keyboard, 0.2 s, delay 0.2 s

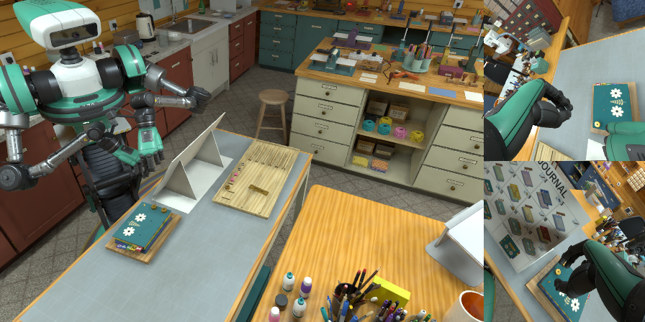R -387 773 913, -1 100 -2, 100 1 -3, 29, tips 15 25 124, 23 69 125, 6 69 125, -10 41 66, -22 39 60. L -302 667 820, 2 100 8, -24 -7 97, 0, tips 15 -42 124, 24 -50 125, 7 -51 125, -10 -41 61, -21 -40 55. Base. Camera 977, 1 61 79, 100 -1 0

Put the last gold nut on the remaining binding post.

B -21 25 -2.9
